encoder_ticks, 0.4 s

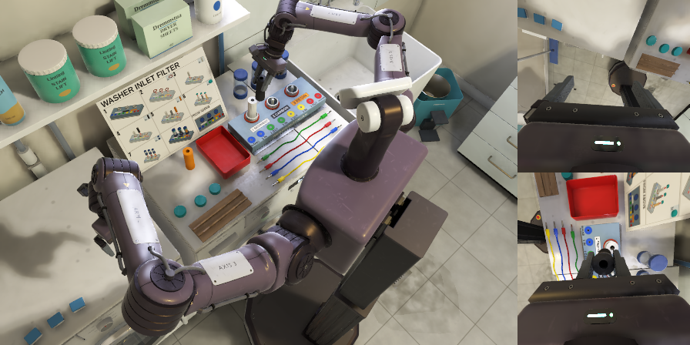R joints 103 60 -107 86 -72 23 40, 538 -311 240, 7 34 -94, 98 -21 0, 34. L joints -22 128 21 109 -72 30 129, 438 367 326, 0 0 -100, 0 -100 0, 110. Torso joints 851. Base. Camera -34 510 1320, 28 -43 -86, -79 -61 5
3221,2736,829,3022,1232,2306,2499,34,1793,3500,2289,3291,1234,2390,3512,110,851,0,0,2048

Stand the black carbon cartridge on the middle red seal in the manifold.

3168,2749,792,2874,1252,2342,2338,25,1792,3500,2289,3291,1234,2390,3512,110,851,0,0,2048
